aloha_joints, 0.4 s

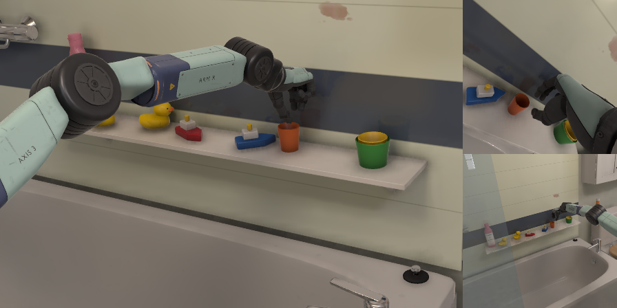R joints 30 77 -29 24 41 26 -15, 776 -523 97, 28 -19 -94, 77 -54 34, 25, tips 15 27 124, 24 67 126, 7 66 125, -10 40 65, -22 38 59. Camera -672 -415 612, 92 2 -38, -2 -100 -9
[0.525, 1.337, -0.508, 0.416, 0.722, 0.462, -0.263, 0.26, 0.015, 0.027, 0.124, 0.024, 0.067, 0.126, 0.007, 0.066, 0.125, -0.010, 0.040, 0.065, -0.022, 0.038, 0.059]

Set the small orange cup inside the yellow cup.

[0.502, 1.352, -0.513, 0.394, 0.711, 0.466, -0.244, 0.26, 0.015, 0.027, 0.124, 0.024, 0.067, 0.126, 0.007, 0.066, 0.125, -0.010, 0.040, 0.066, -0.021, 0.038, 0.058]
